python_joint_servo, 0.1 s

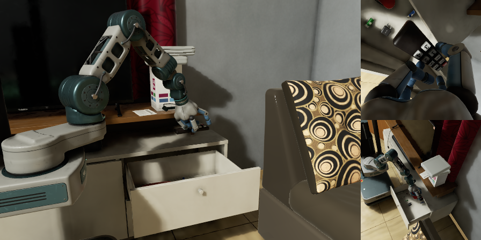R joints -37 8 33 108 1 13 26, 633 335 310, 40 20 -90, 91 0 40, 32, tips 0 28 121, 59 0 161, 0 79 158, 0 0 151. Torso joints 324. Camera 230 -733 656, 29 92 -25, 95 -31 -2
arm.servo_j([-0.640, 0.142, 0.570, 1.878, 0.010, 0.231, 0.446])
arm.gripper.move(0.032)
arm.move_thumb(0.000, 0.028, 0.121)
arm.move_index(0.059, 0.000, 0.161)
arm.move_middle(0.000, 0.079, 0.158)
arm.move_ring(0.000, 0.000, 0.151)
torso.move(0.324)

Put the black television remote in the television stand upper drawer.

arm.servo_j([-0.591, 0.142, 0.720, 1.755, -0.015, 0.197, 0.408])
arm.move_index(0.042, 0.000, 0.160)
arm.move_ring(0.010, 0.000, 0.144)
